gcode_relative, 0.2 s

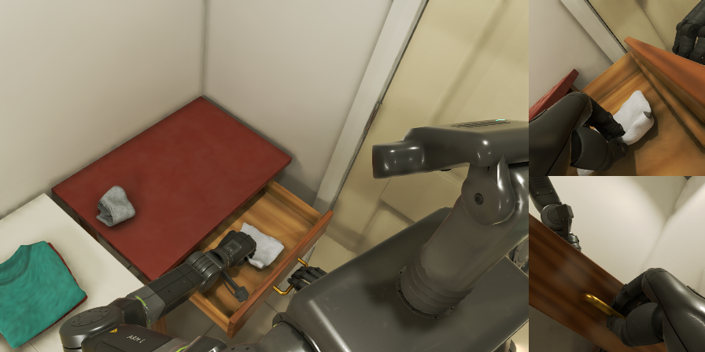R 253 -132 693, 89 29 -34, 32 12 94, 0, tips 15 43 123, 21 54 124, 5 53 124, -13 57 121, -28 55 109. L 380 -67 682, 12 -36 -93, -30 88 -38, 0, tips 15 -39 125, 21 -54 126, 4 -53 125, -13 -51 122, -28 -53 110. Base. Camera -42 326 1699, 48 -44 -76, -54 -83 14

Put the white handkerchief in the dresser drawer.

T1 G91 G1 X0.0 Y0.0 Z0.0 A0.0 B0.0 C0.0 S0.2
T2 G91 G1 X0.0 Y0.0 Z0.0 A0.0 B0.0 C0.0 S20.6
T2 M100 (thumb) -0.8 11.3 1.2
T2 M100 (index) -0.2 -9.2 -0.9
T2 M100 (middle) -0.2 -7.6 -0.4
T2 M100 (ring) 1.0 -2.3 -1.9
T2 M100 (little) 0.9 -7.2 -0.1
